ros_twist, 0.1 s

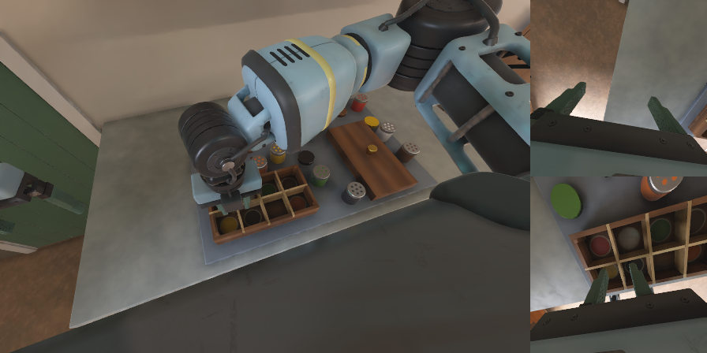R 378 -14 76, 1 0 -100, -4 -100 0, 38. L 455 337 119, -1 0 -100, 0 -100 0, 110. Base. Head -19 58. Camera 202 -23 460, 50 -17 -85, -32 -95 0

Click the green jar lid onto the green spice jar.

right_twist: {linear: {x: 0.176, y: 0.079, z: 0.020}, angular: {x: -0.07, y: 0.00, z: -0.50}}
right_gripper: {position: 0.058}
left_twist: {linear: {x: 0.000, y: 0.000, z: 0.000}, angular: {x: 0.00, y: 0.00, z: 0.00}}
left_gripper: {position: 0.110}
cmd_vel: {linear: {x: 0.000, y: 0.000}, angular: {z: 0.00}}
head: {pan: 0.00, tilt: 0.00}
